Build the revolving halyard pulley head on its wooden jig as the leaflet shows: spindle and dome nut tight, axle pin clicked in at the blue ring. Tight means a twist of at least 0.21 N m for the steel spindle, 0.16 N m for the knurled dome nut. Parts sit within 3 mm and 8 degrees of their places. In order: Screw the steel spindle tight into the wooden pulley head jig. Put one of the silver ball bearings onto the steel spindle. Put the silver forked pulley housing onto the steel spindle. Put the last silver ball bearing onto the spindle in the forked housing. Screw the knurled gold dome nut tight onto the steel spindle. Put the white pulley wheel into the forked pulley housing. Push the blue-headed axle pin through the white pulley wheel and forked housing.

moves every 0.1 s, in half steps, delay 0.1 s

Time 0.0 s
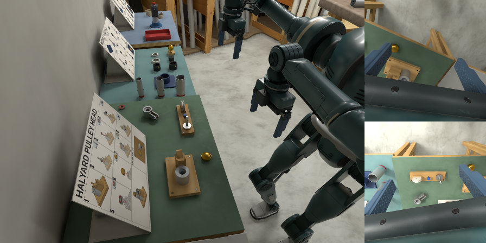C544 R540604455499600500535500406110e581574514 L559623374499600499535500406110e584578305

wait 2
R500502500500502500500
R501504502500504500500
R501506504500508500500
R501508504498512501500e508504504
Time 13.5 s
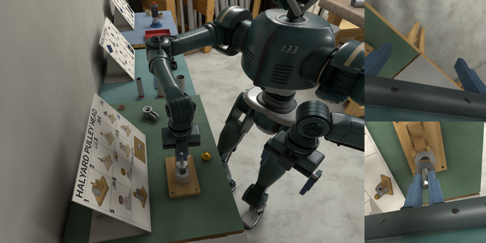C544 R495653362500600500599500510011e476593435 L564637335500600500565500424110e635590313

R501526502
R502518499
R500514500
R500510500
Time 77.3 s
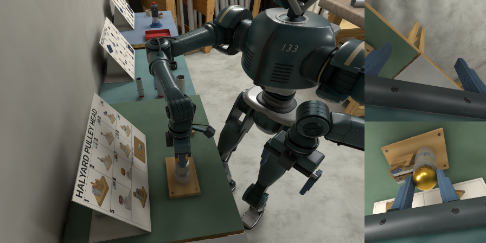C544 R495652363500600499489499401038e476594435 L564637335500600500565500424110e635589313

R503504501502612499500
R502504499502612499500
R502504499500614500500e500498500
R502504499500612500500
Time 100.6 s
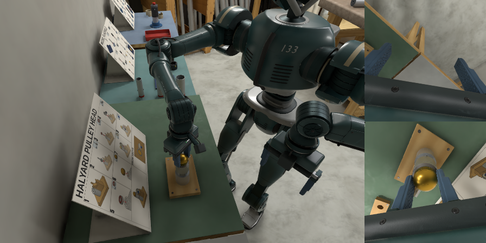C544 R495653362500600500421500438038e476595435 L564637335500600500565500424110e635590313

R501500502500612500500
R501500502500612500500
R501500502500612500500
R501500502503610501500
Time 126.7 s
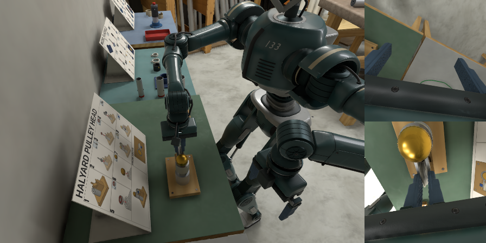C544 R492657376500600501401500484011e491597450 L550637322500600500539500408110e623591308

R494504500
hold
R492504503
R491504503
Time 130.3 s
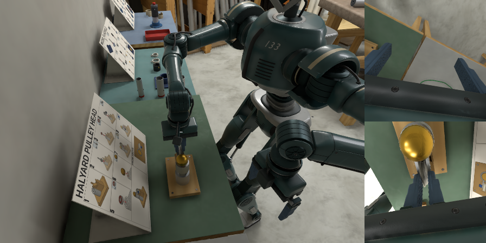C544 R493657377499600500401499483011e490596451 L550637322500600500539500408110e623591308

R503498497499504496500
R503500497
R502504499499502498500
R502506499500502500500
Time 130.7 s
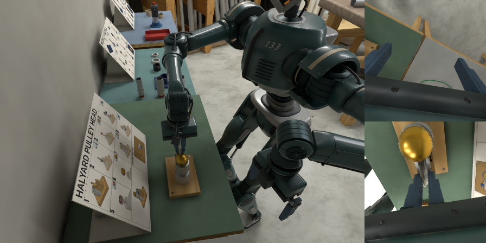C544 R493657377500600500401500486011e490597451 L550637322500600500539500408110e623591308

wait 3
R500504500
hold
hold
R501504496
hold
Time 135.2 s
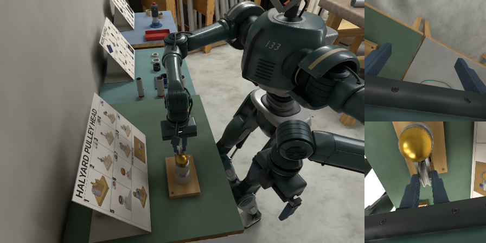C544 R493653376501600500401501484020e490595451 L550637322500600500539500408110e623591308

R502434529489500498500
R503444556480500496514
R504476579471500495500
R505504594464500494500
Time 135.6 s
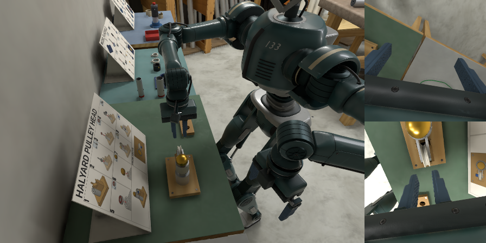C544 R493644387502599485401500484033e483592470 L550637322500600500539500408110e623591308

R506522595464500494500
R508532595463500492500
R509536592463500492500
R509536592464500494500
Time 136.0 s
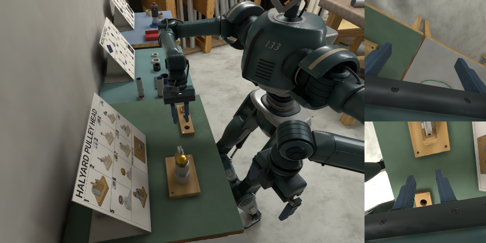C544 R494650408507591458401500484034e483602505 L550637322500600500539500408110e623591308

R509536592464500494500
R508536590464500494500
R506536591464500494500
R507536588464500494500
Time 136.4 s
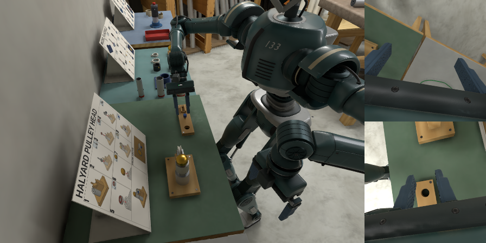C544 R496657428510575435401500484034e499608537 L550637322500600500539500408110e623591308

R506536583466500493500
R504534573470500493500
R500530555476500498500
R500522538483500500500
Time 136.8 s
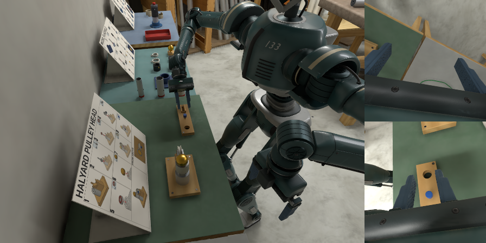C544 R497665444512557419401500485034e515606553 L550637322500600500539500408110e623591308

R500512519
hold
hold
R502510495
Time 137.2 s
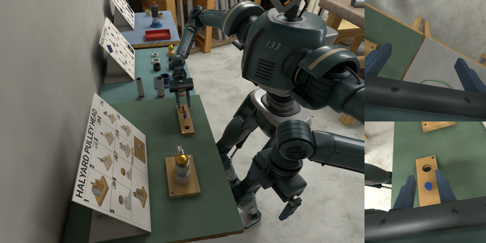C544 R497666446513556418401500485034e517605554 L550637322500600500539500408110e623591308

R504524492
R503538490
R503544490
R502542495
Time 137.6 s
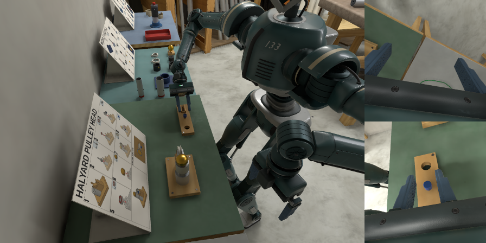C544 R497673444513556418401500484034e515610551 L550637322500600500539500408110e623591308

R501530497
R502516499
hold
hold
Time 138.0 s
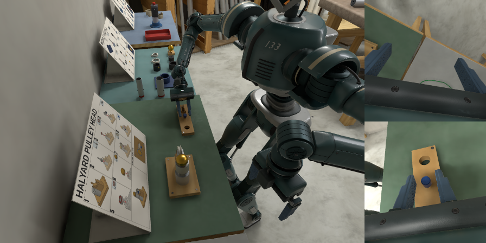C544 R498678444513556418401500484034e515612550 L550637322500600500539500408110e623591308

hold
R500500500500500500466
hold
hold
hold
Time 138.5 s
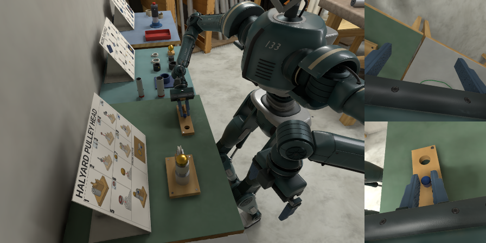C544 R498678444513556418401500484015e515612550 L550637322500600500539500408110e623591308

hold
hold
R500488500
R498470501
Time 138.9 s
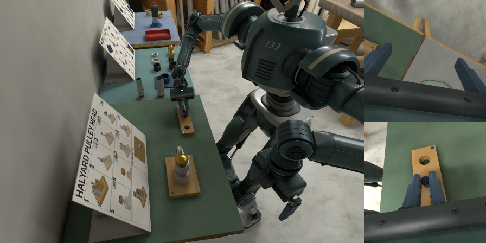C544 R498677444513556418401500485014e515612551 L550637322500600500539500408110e623591308

R501452491502496506500
R506438475508488516500
R513438457517478530500
R516454442523470541500
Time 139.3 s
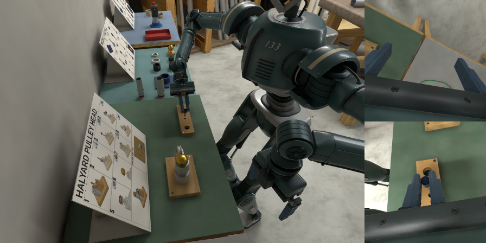C544 R500663437512565425405486472014e512607549 L550637322500600500539500408110e623591308

R516466431525468546500
R517474426527466552500
R517480422530464557500
R520490417530462557500
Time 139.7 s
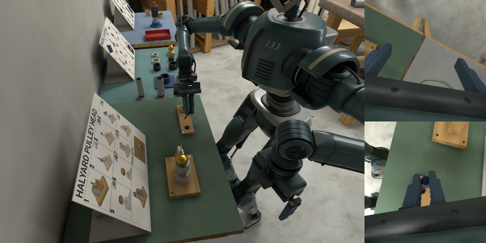C544 R504658420501582443428461443014e495611530 L550637322500600500539500408110e623591308

R523498414530462555500
R525504413528462556500
R525506413529462558500
R522506412530462557500
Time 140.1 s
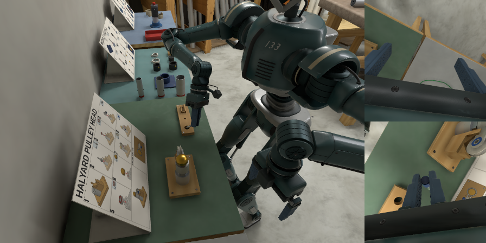C544 R509659401478589459466454418014e483612493 L550637322500600500539500408110e623591308

R518506411530462557500
R511508409530462555500
R506508415528464550500
R500508434520472540500
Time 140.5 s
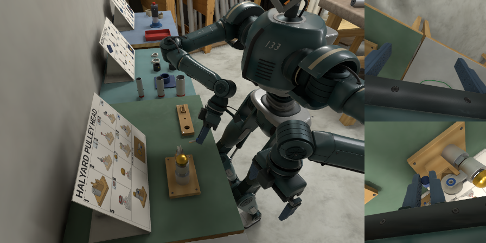C544 R511661383453583469507468405014e488604459 L550637322500600500539500408110e623591308

R498506456513482525500
R499502479506490511500
R501500496
hold
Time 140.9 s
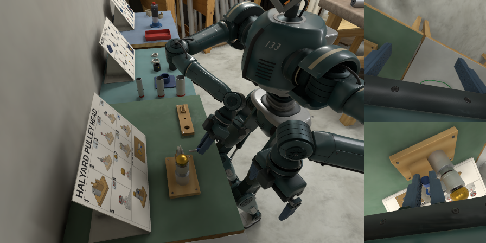C544 R511662379448580469515473405014e491602451 L550637322500600500539500408110e623591308

hold
R487502498
R473502497500502500500
R473500497
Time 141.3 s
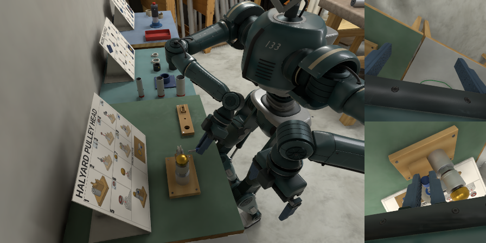C544 R507662378448580469514473405014e490602452 L550637322500600500539500408110e623591308

R480500496
R482500496
R480500498
R480500498
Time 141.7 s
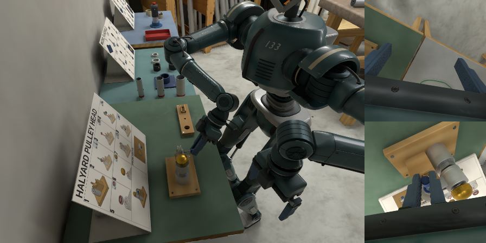C544 R503662378448580469514473405014e489601454 L550637322500600500539500408110e623591308

R480500496
R478500497
R473500497
R473500497
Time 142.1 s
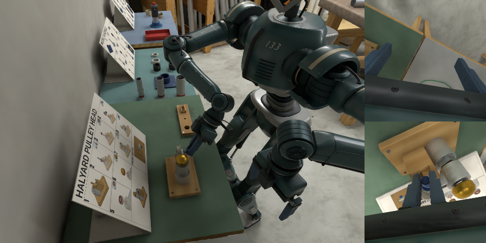C544 R500662377449580469515473405014e489601455 L550637322500600500539500408110e623591308

R473500495
R475500496
hold
hold
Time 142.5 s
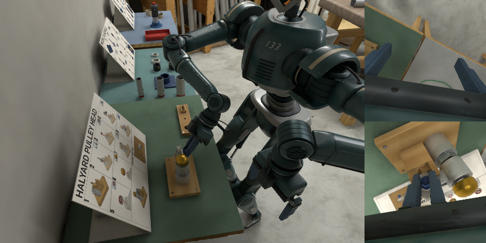C544 R498662377449580469514473405014e488600456 L550637322500600500539500408110e623591308

R493500498
R498500501
R503500501
R507500502
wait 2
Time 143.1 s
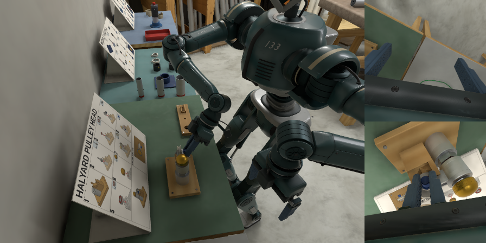C544 R498662377448580469514473405014e488601456 L550637322500600500539500408110e623591308

hold
R504500499500500500516
hold
hold
hold
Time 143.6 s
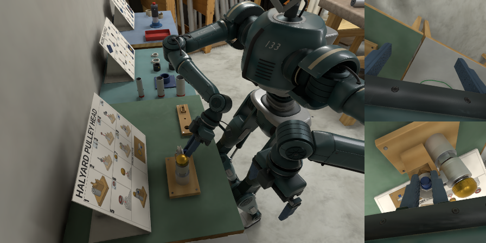C544 R499662377448580469514473405029e489601455 L550637322500600500539500408110e623591308

hold
hold
R508496504
R522490507
R532478514
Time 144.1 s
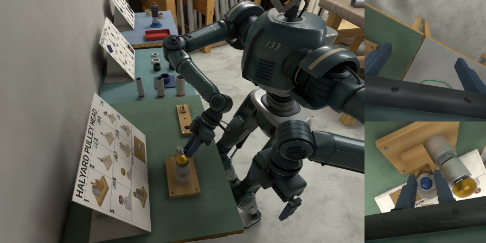C544 R501661378448580469514473405030e489600455 L550637322500600500539500408110e623591308

R536464524
R534450537
R529434547
R521436548
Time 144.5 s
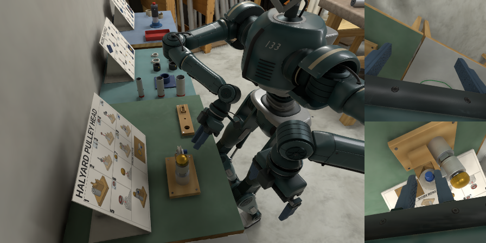C544 R508650385448580469514472405030e487595457 L550637322500600500539500408110e623591308

R512450536
R507472521
R503488508
R501498502
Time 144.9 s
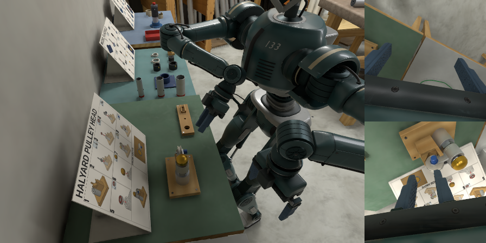C544 R510643390448580469514472405030e486591460 L550637322500600500539500408110e623591308

hold
hold
hold
hold
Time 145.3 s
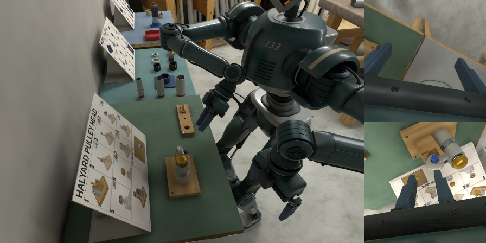C544 R510643390448580469514473405030e486591460 L550637322500600500539500408110e623591308

hold
hold
hold
hold
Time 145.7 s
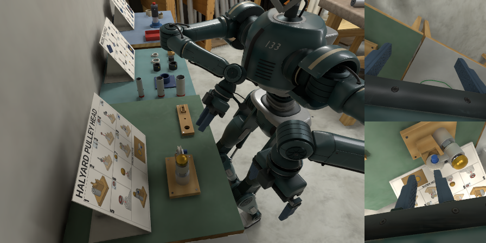C544 R510643390448580469514473405030e486591460 L550637322500600500539500408110e623591308

done
